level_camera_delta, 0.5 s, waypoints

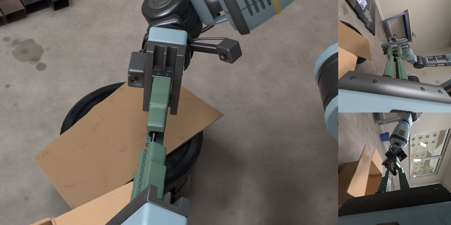R -12 522 416, -10 -1 -99, 7 -100 0, 21. L -15 523 375, 10 0 99, 49 -87 -5, 8. Camera 889, 1 76 65, 100 -1 0

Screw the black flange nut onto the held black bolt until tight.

R500500499514502635500 L500500500500500500492
